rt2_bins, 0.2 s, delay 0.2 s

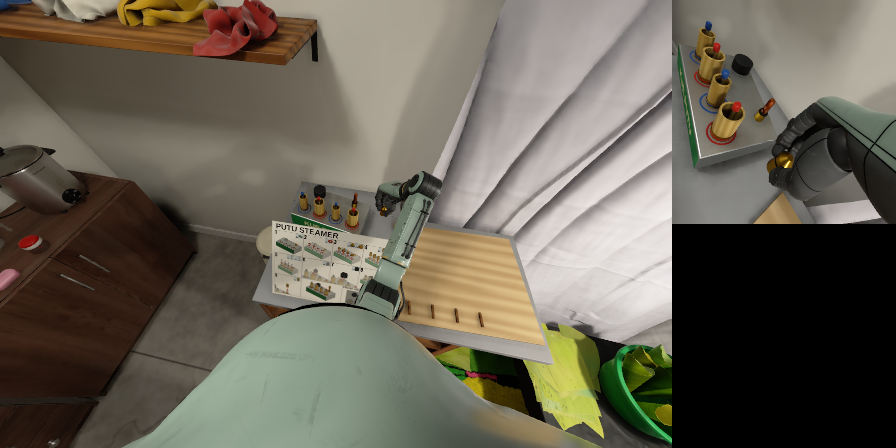R 665 -213 972, 0 0 -100, 97 26 0, 14, tips 20 38 148, 32 71 150, 8 71 150, -13 52 67. Base. Camera 104 28 1648, 60 -6 -80, -7 -100 2

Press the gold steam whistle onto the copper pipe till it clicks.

0 157 150 128 128 128 137 255 128 128 128 128 128 128 128 128 128 128 128 128 128 128 128
